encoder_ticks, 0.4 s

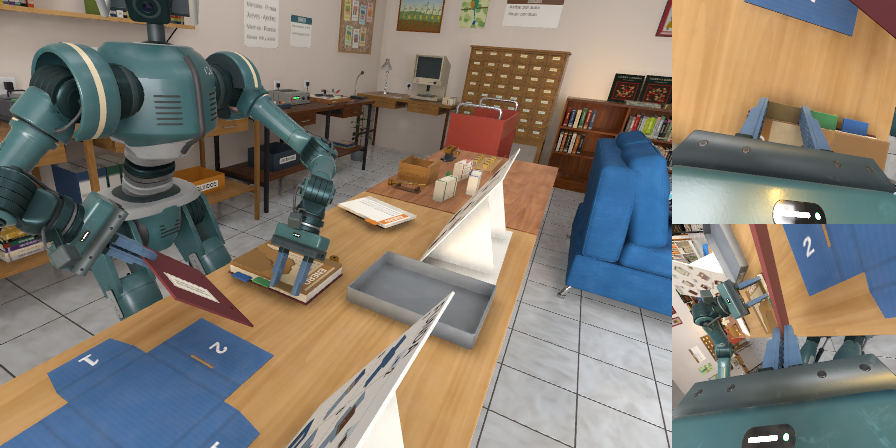R joints -9 42 29 118 -84 96 35, 352 -309 156, 26 72 -64, -21 -61 -77, 3. L joints 58 12 -73 79 -107 66 -31, 472 -84 34, 0 -50 -87, -100 -1 0, 44. Torso joints 399. Base. Camera 893 -672 493, -43 81 -40, 86 50 8
1943,2523,2378,3392,1088,3136,2441,3,2708,2186,1213,2943,830,2797,1692,44,399,0,0,2048

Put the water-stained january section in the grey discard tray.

1942,2522,2380,3393,1089,3136,2440,0,2712,2187,1214,2948,831,2801,1697,33,399,0,0,2048
